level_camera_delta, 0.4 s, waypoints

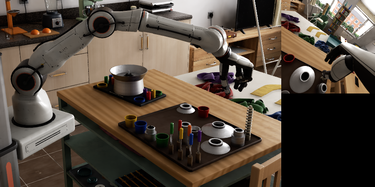R 391 612 1593, 9 99 8, 83 -12 54, 39, tips 21 37 177, 34 97 178, 9 97 178, -14 57 94, -31 55 85. Base. Camera 1703, 0 37 93, 100 0 0

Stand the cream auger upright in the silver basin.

R559518448503522490501t500500500i500500500m500500500r500500500l501500500 B500500500
